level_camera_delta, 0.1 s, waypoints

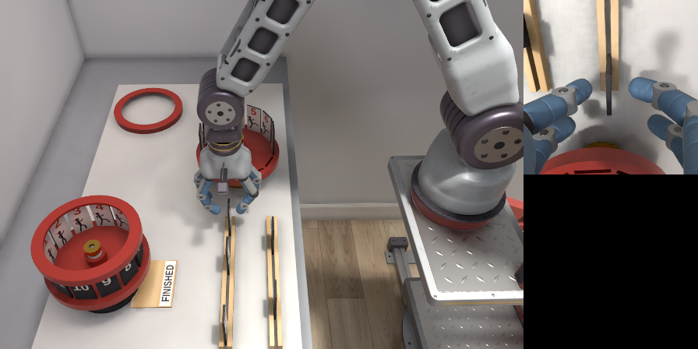R -65 718 625, 0 100 0, -100 0 -2, 30, tips 18 -23 147, 18 23 146, -18 41 147, -18 -41 146. Base. Camera 807, 0 72 70, 100 0 0

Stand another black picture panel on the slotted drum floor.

R500500500500501500488t500509501i500495502m500500500r500500500 B499500500
